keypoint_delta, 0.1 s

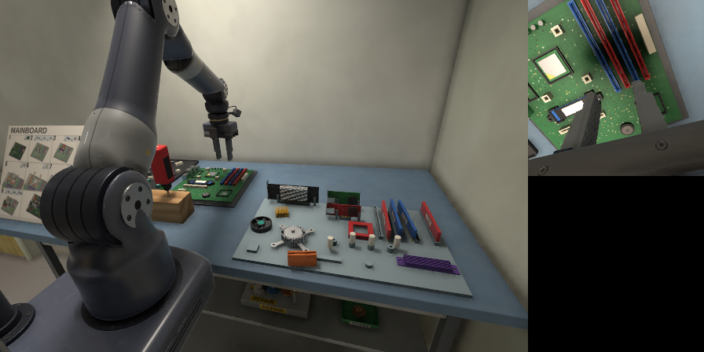R -164 304 847, 0 100 1, 92 0 -40, 36. Base. Camera 424, -3 42 91, 100 7 0

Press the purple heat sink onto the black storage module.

R539498464503500506497499493 B500500500
